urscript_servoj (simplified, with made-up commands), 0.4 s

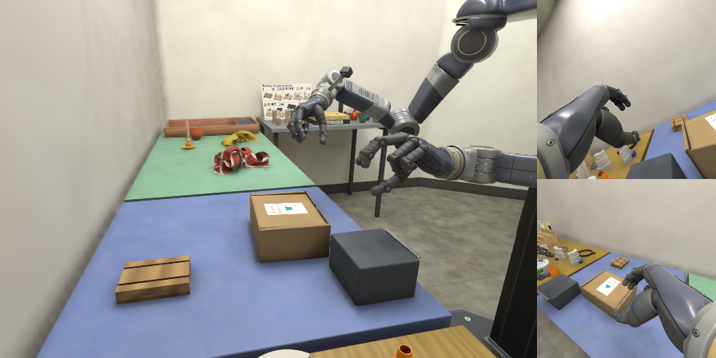R joints 49 37 -45 88 70 -69 -1, 561 -165 204, 3 64 -77, 95 21 22, 50, tips 15 14 124, 24 79 125, 7 79 125, -10 40 66, -21 39 59. L joints 59 35 -115 102 -69 -67 100, 545 127 193, 87 10 -49, -48 -8 -87, 50, tips 15 -14 125, 24 -79 126, 6 -79 125, -9 -40 66, -22 -40 59. Torso joints 579. Base. Camera 832 635 374, -18 -93 -32, -98 19 -1
right: servoj([0.8553, 0.6519, -0.7805, 1.5402, 1.2230, -1.1957, -0.0177])
right: rq_move(122)
right: set_thumb([0.015, 0.014, 0.124])
right: set_index([0.024, 0.079, 0.125])
right: set_middle([0.007, 0.079, 0.125])
right: set_ring([-0.010, 0.040, 0.066])
right: set_little([-0.021, 0.039, 0.059])
left: servoj([1.0247, 0.6164, -2.0026, 1.7752, -1.2020, -1.1645, 1.7374])
left: rq_move(121)
left: set_thumb([0.015, -0.014, 0.125])
left: set_index([0.024, -0.079, 0.126])
left: set_middle([0.006, -0.079, 0.125])
left: set_ring([-0.009, -0.040, 0.066])
left: set_little([-0.022, -0.040, 0.059])
set_torso([0.579])
set_base([0.000, 0.000, 0.0000])

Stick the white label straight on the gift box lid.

halt
